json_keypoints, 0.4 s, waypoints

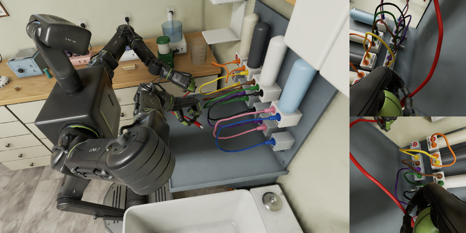R 414 -82 154, 41 -37 -83, 76 65 9, 0, tips 17 35 107, 19 51 108, 7 45 63, -10 43 56, -22 42 51. L 456 208 66, 61 14 -78, -55 78 -29, 0, tips 18 -36 106, 19 -51 108, 6 -45 63, -10 -44 56, -22 -42 50. Base. Camera 329 -544 676, 2 70 -72, 99 -12 -9
{"right": {"points": [364.7, -38.1, 254.0, 406.7, -88.5, 153.0, 421.8, -75.5, 154.8], "thumb": [17.3, 35.1, 106.5], "index": [19.2, 50.9, 107.5], "middle": [6.9, 45.4, 62.8], "ring": [-10.2, 42.8, 55.5], "little": [-21.7, 41.6, 50.9]}, "left": {"points": [382.1, 191.3, 159.5, 450.1, 216.3, 63.3, 461.1, 200.6, 69.1], "thumb": [18.1, -36.5, 106.5], "index": [19.4, -50.6, 108.0], "middle": [6.4, -44.7, 62.7], "ring": [-10.0, -43.6, 55.6], "little": [-22.1, -41.7, 50.3]}, "base": [0.0, 0.0, 0.000]}

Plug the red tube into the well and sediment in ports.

{"right": {"points": [358.8, 18.5, 310.9, 413.8, -19.2, 210.7, 425.5, -3.2, 213.1], "thumb": [18.3, 44.6, 101.1], "index": [21.2, 40.9, 101.5], "middle": [6.9, 45.4, 63.0], "ring": [-10.6, 42.2, 55.9], "little": [-21.3, 41.5, 51.2]}, "left": {"points": [366.9, 235.2, 156.2, 444.9, 226.1, 65.0, 450.9, 209.2, 74.0], "thumb": [20.0, -56.0, 94.4], "index": [23.2, -32.5, 93.9], "middle": [6.4, -44.7, 62.8], "ring": [-10.1, -43.7, 55.5], "little": [-21.4, -41.7, 51.1]}, "base": [-0.2, 0.0, 0.000]}
